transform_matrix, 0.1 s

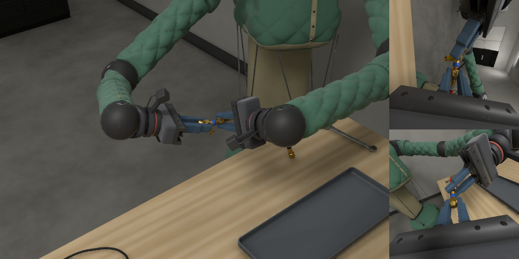R 806 -374 988, -26 91 -33, 96 28 1, 15. L 793 -329 990, -72 -56 -40, -40 -13 91, 15. Camera 1721 -398 1663, -80 0 -60, 4 100 -5
right matrix: -0.103 0.959 -0.264 0.806 0.310 0.283 0.908 -0.374 0.945 0.012 -0.326 0.988; gripper: 0.015
left matrix: 0.566 -0.402 -0.720 0.793 -0.814 -0.135 -0.564 -0.329 0.130 0.906 -0.404 0.990; gripper: 0.015

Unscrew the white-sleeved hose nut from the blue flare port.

right matrix: -0.102 0.958 -0.267 0.806 0.303 0.286 0.909 -0.375 0.947 0.011 -0.320 0.988; gripper: 0.000
left matrix: 0.588 -0.167 -0.791 0.793 -0.807 -0.061 -0.587 -0.329 0.050 0.984 -0.171 0.989; gripper: 0.000
